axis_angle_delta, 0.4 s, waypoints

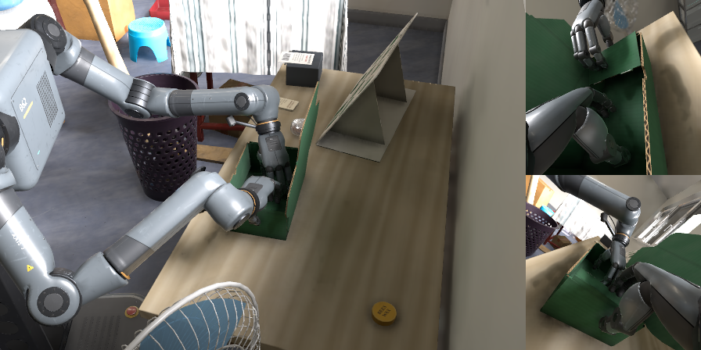R 586 -71 75, 22 28 -93, 36 87 35, 48, tips 17 12 124, 26 76 125, 6 78 124, -15 74 121. L 616 75 18, 1 -1 -100, -27 96 -1, 71, tips 16 -2 123, 27 -89 125, 6 -89 124, -16 -90 121. Base. Camera 565 -964 926, 2 76 -64, 100 -4 -2

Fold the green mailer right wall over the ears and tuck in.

right position: 0.5 -0.3 -2.2; rotation: -0.98 0.20 -0.09 11.4; gripper: 3.6; thumb: 0.1 0.8 0.0; index: 0.0 -0.6 0.0; middle: 0.0 -0.5 0.0; ring: 0.0 -0.5 0.0
left position: 0.0 0.2 -1.4; rotation: 0.22 0.97 -0.06 0.8; gripper: 6.9; thumb: 0.0 -0.2 0.0; index: 0.0 0.0 0.0; middle: 0.0 -0.1 0.0; ring: 0.0 0.0 0.0
base: 0.0 0.0 0.0
